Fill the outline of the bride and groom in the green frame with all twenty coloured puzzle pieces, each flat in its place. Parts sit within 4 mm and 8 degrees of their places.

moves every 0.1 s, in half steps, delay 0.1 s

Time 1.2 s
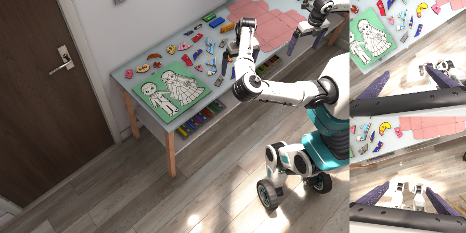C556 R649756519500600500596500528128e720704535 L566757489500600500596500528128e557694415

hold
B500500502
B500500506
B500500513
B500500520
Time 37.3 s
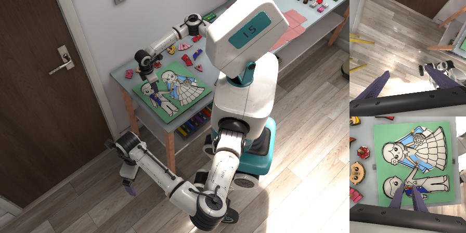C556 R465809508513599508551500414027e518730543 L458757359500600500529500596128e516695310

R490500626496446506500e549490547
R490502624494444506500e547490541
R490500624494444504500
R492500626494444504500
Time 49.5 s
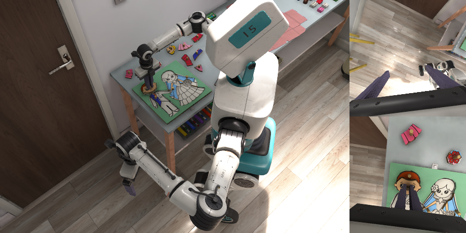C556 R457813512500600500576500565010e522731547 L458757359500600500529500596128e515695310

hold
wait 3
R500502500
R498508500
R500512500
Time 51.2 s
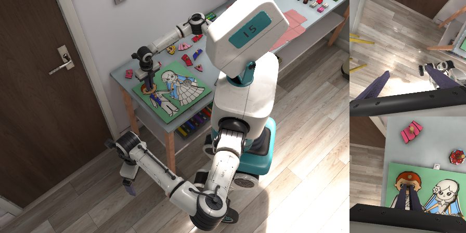C556 R457816512500600500576500565010e522733547 L458757359500600500529500596128e515695310

hold
R500500500
R500496500
R500490500
R500480500
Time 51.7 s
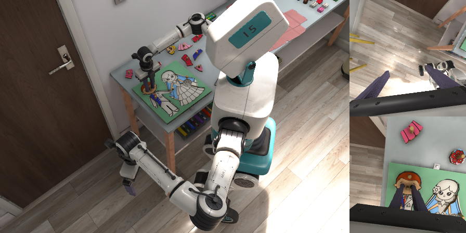C556 R457816512500600500576500565027e522733547 L458757359500600500529500596128e515695310

R500468502
R506468510500502500500
R514480522500506500500
R527492546500514500500
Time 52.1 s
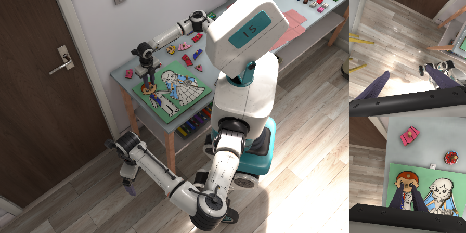C556 R458809514499600500577500564027e524730549 L458757359500600500529500596128e515695310

R543498577500524500500
R554500597500530500500
R562502607498532498500
R564502609498532498500e581488545
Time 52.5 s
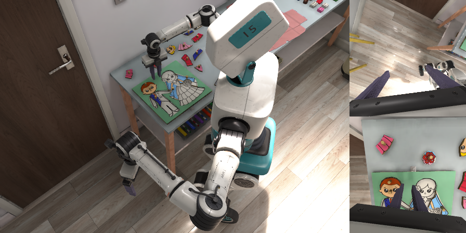C556 R467809531499600500587501549027e534730557 L458757359500600500529500596128e515695310

R564500611500532500500e579492537
R562500611502534500500e579494531
R564502611500534498500
R562500609500534498500
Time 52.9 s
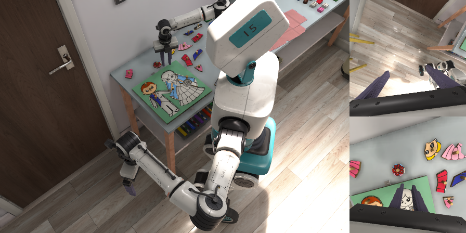C556 R483810558500600500597500522027e557728567 L458757359500600500529500596128e515695310

R562498609500534500500
R564500611500532500500
R564502611500532498500
R558502603502532498500
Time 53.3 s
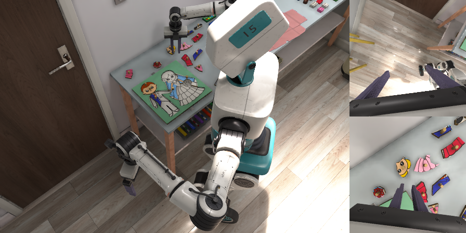C556 R497809582500600499600500497027e570728569 L458757359500600500529500596128e515695310

R552500591502528500500
R539502569502520500500
R523508540502512500500
R510510518
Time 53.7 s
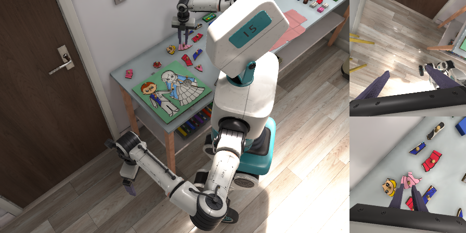C556 R506810597500600500598500481027e574728570 L458757359500600500529500596128e515695310

R502508506500502500500
R498506500
hold
hold
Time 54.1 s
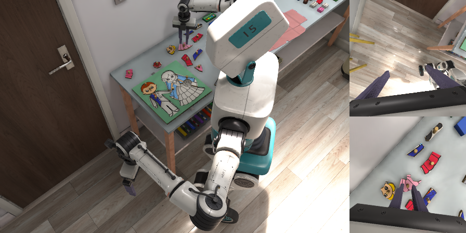C556 R506812598500600500598500480027e574729570 L458757359500600500529500596128e515695310

R500500500
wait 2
R502504500
R502512500
R502522500
R500528500
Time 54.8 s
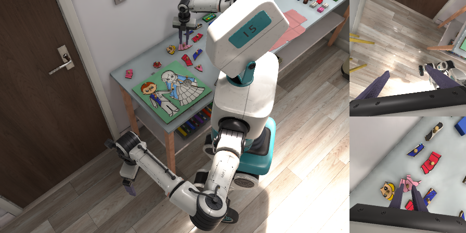C556 R506813598500600500598500480027e574729570 L458757359500600500529500596128e515695310

R498524500
R500514500500500500473
R500506500
hold
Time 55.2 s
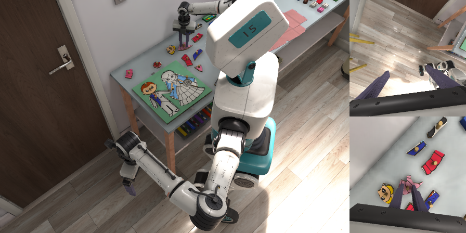C556 R506818598500600500598500480027e573730570 L458757359500600500529500596128e515695310

hold
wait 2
R500498500
R500492500
R500484500
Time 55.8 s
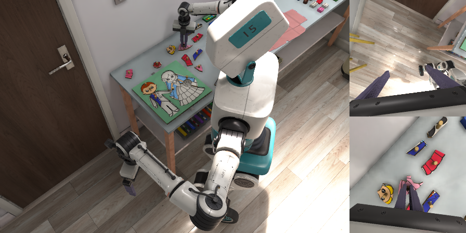C556 R506818598500600500598500480010e573730570 L458757359500600500529500596128e515695310

R500466500
R500452500
R500456492
R498468480500498498500
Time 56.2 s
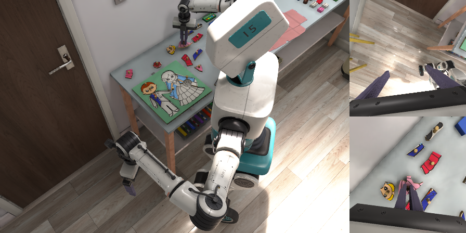C556 R506811598500600500598500481010e575729570 L458757359500600500529500596128e515695310

R497484452500496498500
R497494422500494500500e520490502
R496500398500494500500
R494500384498492500500
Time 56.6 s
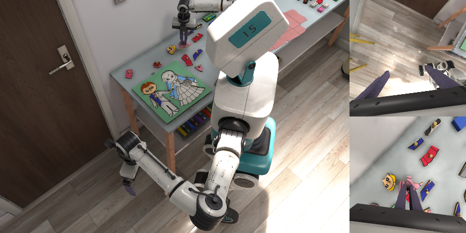C556 R506806585500600501599500484010e579726570 L458757359500600500529500596128e515694310

R496500380498492500500
R496500378498492500500
R494500376498492500500
R494502376498490498500
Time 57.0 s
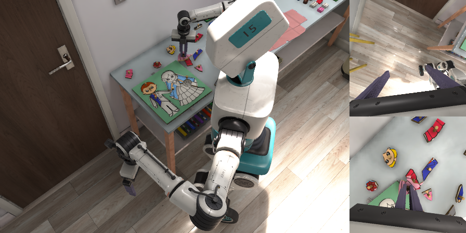C556 R505806562500600501599500489010e579727570 L458757359500600500529500596128e515695310

R494500378498490500500e454498499
R494500378498492500500
R494500380498492500500
R494502386498492500500
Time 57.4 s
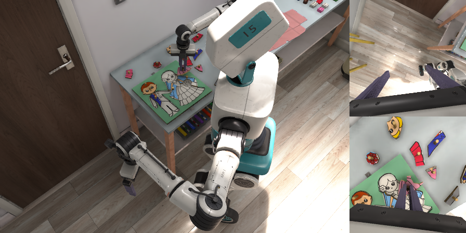C556 R503806535500600501600500496010e569727569 L458757359500600500529500596128e515695310

R494504406498494500500
R497508428498496500500
R499518458
R498528484
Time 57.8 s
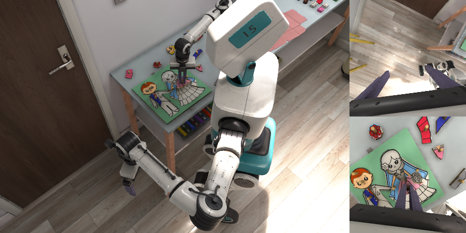C556 R502807514500600500600500500010e555729567 L458757359500600500529500596128e515695310

R500526496
R500518500500498500500
hold
hold
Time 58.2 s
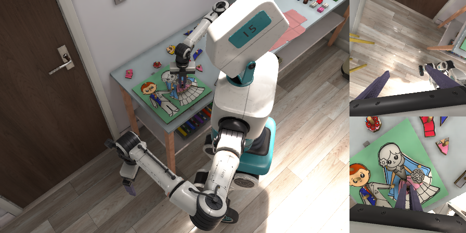C556 R502812512500600500600500501010e553731566 L458757359500600500529500596128e515695310

R500500500
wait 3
R498502500
R498506500
R500510500
R500512500
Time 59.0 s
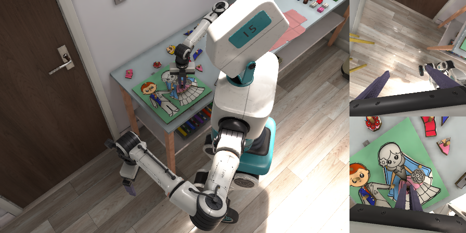C556 R502813512500600500600500501010e553732566 L458757359500600500529500596128e515695310

R498510500e498498500
R500508500e498496500
R500506502
hold
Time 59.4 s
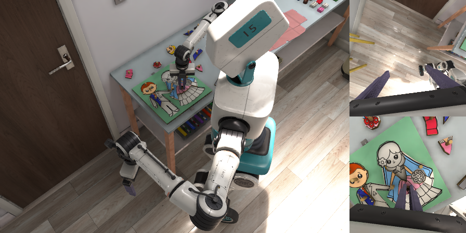C556 R502816512500600500600500501010e552732566 L458757359500600500529500596128e515695310

hold
R500502500
hold
R500502500500500500517
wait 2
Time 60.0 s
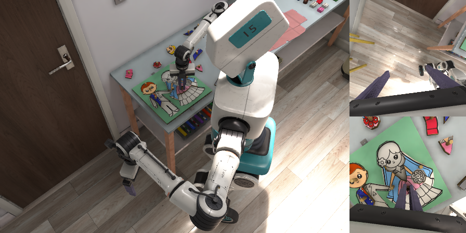C556 R502816512500600500600500501010e552732566 L458757359500600500529500596128e515695310

hold
hold
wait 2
R500494500
R500488500
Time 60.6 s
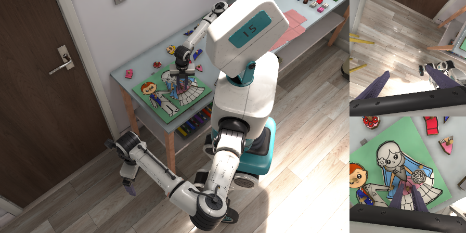C556 R502816512500600500600500501027e552732566 L458757359500600500529500596128e515695310

R500476500
R502468502
R508474510
R518484520
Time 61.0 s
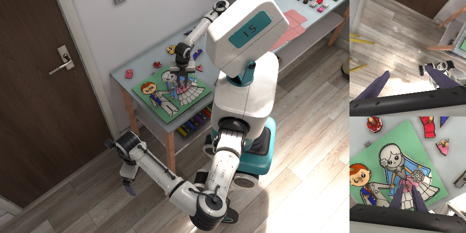C556 R502811513500600500600500501027e553730566 L458757359500600500529500596128e515695310

R535494543500502500500
R555498563
R573500577
R581500581
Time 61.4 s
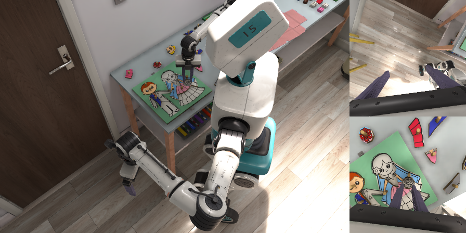C556 R514809526499600500600501500027e574728570 L458757359500600500529500596128e515695310

R587502577500502498500
R593500570
R599500562
R603500554502502500500e633488452
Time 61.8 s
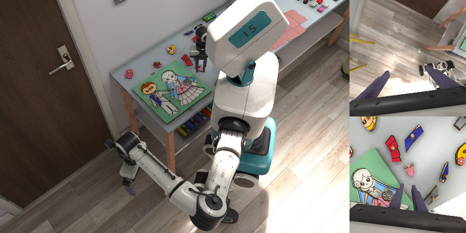C556 R534809541500600499600500500027e603725565 L458757359500600500529500596128e515695310

R607500546e629488434
R607500540e615486424
R597500532500502498500e593482426
R578502523e567486437
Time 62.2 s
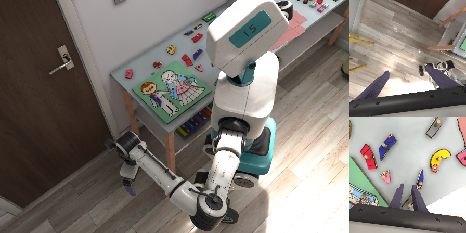C556 R556809550499600500600501498027e629722549 L459757359500600500529500596128e515695310

R550506513
R524510506
R508510504
R502508502
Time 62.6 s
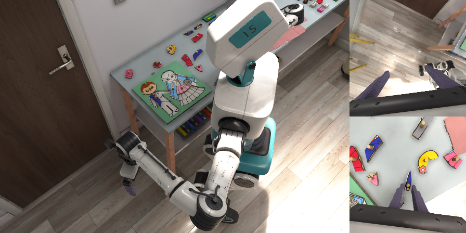C556 R563811552500600500600500498027e635720543 L458757359500600500529500596128e515695310

R500504500
hold
hold
R500504500
R500512500
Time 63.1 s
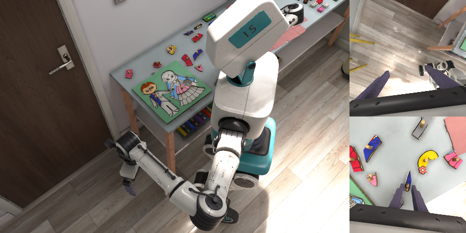C556 R563812552500600500600500498027e634720544 L458757359500600500529500596128e515695310

R500522500
R500528500
R500522500
R500514500500500500473
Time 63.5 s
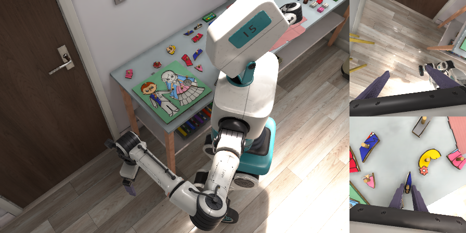C556 R563817552500600500600500498027e632720546 L458757359500600500529500596128e515695310

hold
R500502500
hold
hold
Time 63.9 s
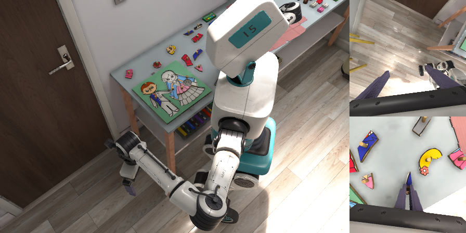C556 R563818552500600500600500498010e632720546 L458757359500600500529500596128e515695310

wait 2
R500494500
R500484500
R500466498
R498452500e516500484
R492456498e510504492
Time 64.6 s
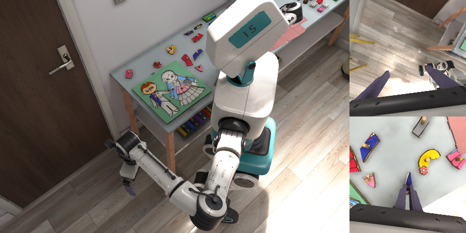C556 R563812551500600500600500498010e634720544 L458757359500600500529500596128e515695310

R482468496500498500500e492506508
R452484491500494500500e461512539
R424494485500490500500
R400500478500488500500
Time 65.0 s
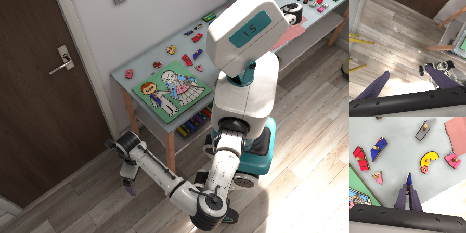C556 R558806551500600500600500500010e631721547 L459757359500600500529500596128e515695310

R388502472500486500500
R383500468500484500500
R385500464500484502500
R387500460500484502500
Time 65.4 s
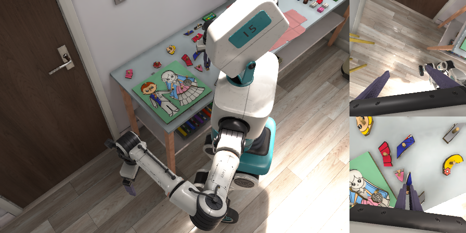C556 R535806545501600500599499511010e606725564 L458757359500600500529500596128e515695310

R391500456500484502500
R395500448500484502500e368506510
R399500442500484502500
R403498436500484502500
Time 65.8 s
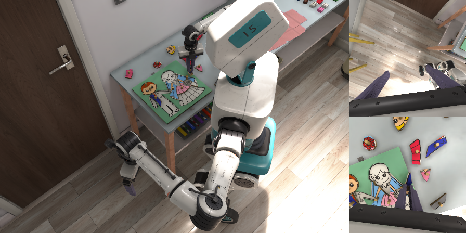C556 R508807534501600500597499524010e569728569 L458757359500600500529500596128e515694310

R407500428500484502500
R411500422500484502500
R415500419500486502500
R417500413500486502500e397502450
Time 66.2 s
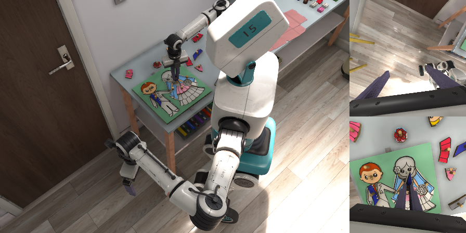C556 R490807520501600500594499534010e549729565 L458757359500600500529500596128e515695310

R422500409498484502500e401502440
R426500407498484502500e407504432
R430500409500484502500e415502429
R443504423500488502500
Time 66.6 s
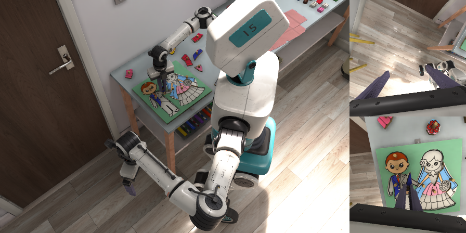C556 R473807500501600500590499544010e527730552 L458757359500600500529500596128e515694310

R459508441500492502500
R477518468498494502500
R490528488
R496526498
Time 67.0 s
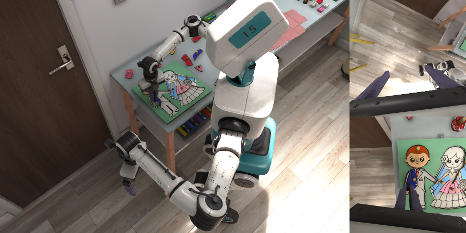C556 R463810487500600500586500551010e516732540 L458757359500600500529500596128e515695310

R500518500
hold
R500502500
hold
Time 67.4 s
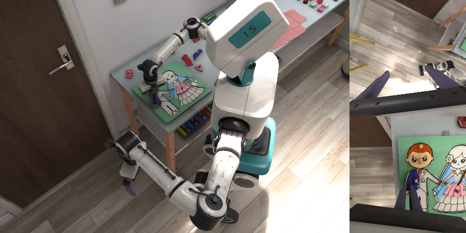C556 R463813487500600500586500551010e516734540 L458757359500600500529500596128e515695310

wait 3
R500502500500502500500
R500506500
R500510500
R500510500
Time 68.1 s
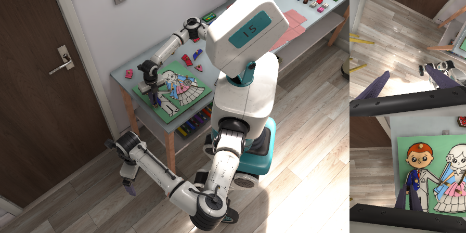C556 R463814487500600500587500550010e516734540 L458757359500600500529500596128e515695310

R500510500
R500508500
R500506500
R500504500
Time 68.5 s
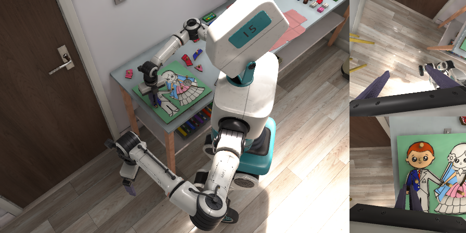C556 R463816487500600500587500550010e516735539 L458757359500600500529500596128e515695310

hold
hold
R500502500500500500517
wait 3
R500500500
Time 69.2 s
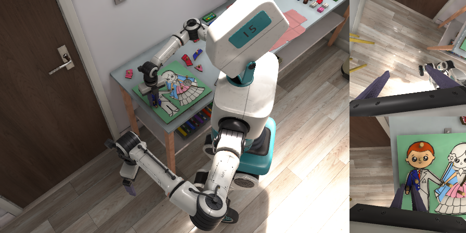C556 R463816487500600500587500550027e516735539 L458757359500600500529500596128e515695310

hold
R500496500
R500490500
R500480500
R500470502
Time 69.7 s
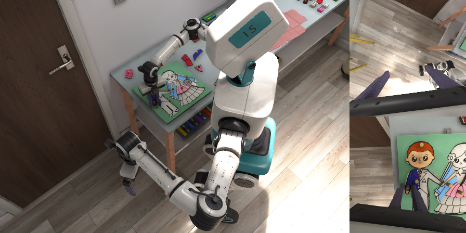C556 R463814487500600500587500550027e516734540 L458757359500600500529500596128e515695310

R506470510
R516482522
R531492547500502500500
R549498573
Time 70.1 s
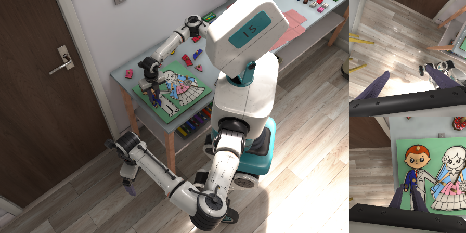C556 R466809490500600500587500550027e520732545 L458757359500600500529500596128e515695310

R562500593500504498500
R568502603500504498500
R570502605500504498500
R570500605
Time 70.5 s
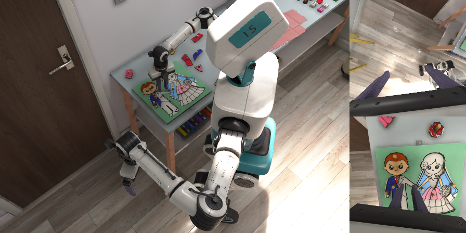C556 R477809508499600500588501548027e534731557 L458757359500600500529500596128e515695310

R570500605502504500500
R570500607e607488536
R570500607500504498500e604482526
R570500605e606486518
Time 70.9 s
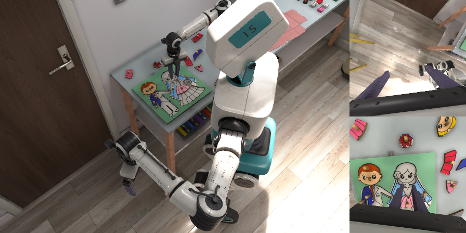C556 R495809534499600500589501546027e564728569 L458757359500600500529500596128e515695310

R570500605500504498500
R570500607502504498500
R570500607502504500500
R570500605502504500500
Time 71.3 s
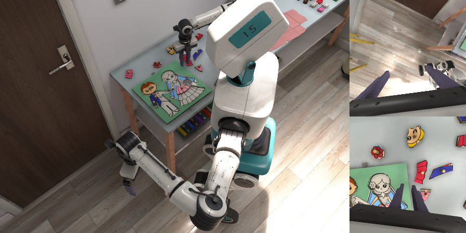C556 R508809555500600500590500543027e581727570 L458757359500600500529500596128e515695310

R566500599
R556500589500502498500
R543502567
R525506538502502500500
